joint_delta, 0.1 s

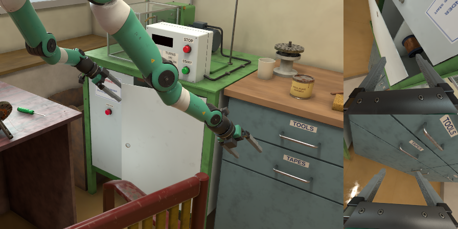R joints 29 29 29 2 -12 131, 461 -452 708, 62 -34 -71, 13 -84 52, 80. L joints 16 25 47 49 -51 -104, 499 191 754, 59 -44 -68, 78 54 32, 80. Torso joints 289. Base. Camera -700 -915 1391, 75 52 -41, 58 -81 5

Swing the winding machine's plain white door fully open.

R500501498500501500500 L497506487504507496495 B500500500
